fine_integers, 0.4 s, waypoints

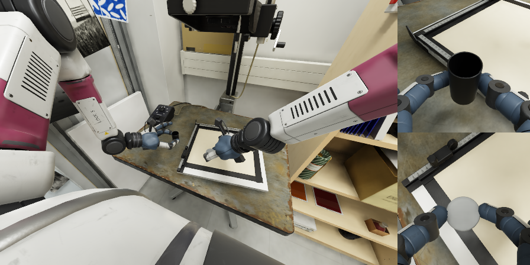R 470 123 117, 24 59 -77, 92 -39 -1, 29, tips 0 -25 144, 23 77 146, 0 22 146, -23 77 146. L 501 310 94, 76 -53 -38, -60 -80 -8, 23, tips 0 22 144, 23 -77 145, 0 -19 146, -23 -77 145. Camera 144 34 510, 69 30 -66, 40 -92 0
47023,12283,11741,-22105,-14531,-7809,2939,0,-2518,14450,2303,7731,14560,0,2190,14619,-2303,7732,14560,50059,30971,9406,22467,-8192,15500,2343,0,2182,14418,2303,-7732,14492,0,-1931,14602,-2303,-7732,14492

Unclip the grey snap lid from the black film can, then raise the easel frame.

44119,3424,8684,-24528,-12987,-7201,1424,0,-854,13894,2303,7781,14486,0,-205,13671,-2303,7782,14485,49985,35551,8576,23034,-7400,15840,843,0,111,13603,2303,-7774,14492,0,1119,13103,-2303,-7774,14492
